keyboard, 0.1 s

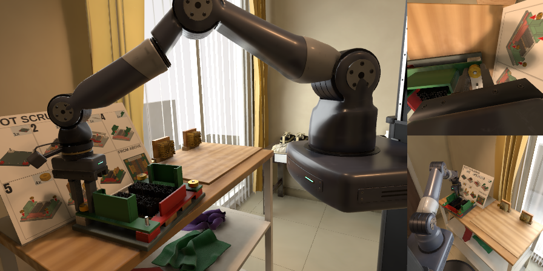R -289 262 543, -1 100 0, -96 -1 27, 26. Base. Camera 314, -1 20 98, 100 6 0

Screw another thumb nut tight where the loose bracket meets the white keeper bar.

> e12 x26
